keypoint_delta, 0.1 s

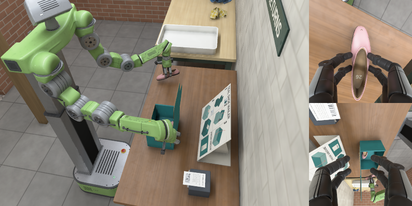R 9 1008 700, 10 88 46, -98 0 21, 49, tips 18 -33 147, 18 33 147, -18 33 147, -18 -33 147. L 22 1231 1458, 1 100 1, -17 -1 99, 32, tips 19 22 145, 18 -27 146, -18 -27 145, -18 26 146. Base. Camera 1305, -5 73 68, 100 6 0

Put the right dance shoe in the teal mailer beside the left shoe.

R499500499505500499497500501i500500500m500500500r500500500 L488479446512501485490500514t500481492i500533486m500534486r500464484 B500500500
